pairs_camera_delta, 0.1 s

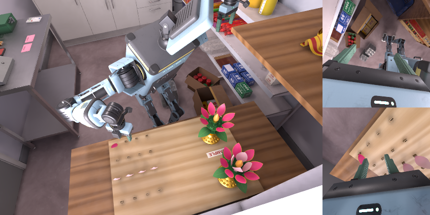R -183 150 858, 7 61 79, 96 19 -22, 47. L 369 -478 998, 7 59 80, -76 56 -34, 110. Base. Camera 890, -7 -59 -81

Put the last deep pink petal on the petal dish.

R: position x=-40 y=+20 z=+14 rotation rx=-0.6 ry=-10.7 rz=-14.5 | L: position x=+0 y=+0 z=+0 rotation rx=+0.1 ry=+0.0 rz=+0.0
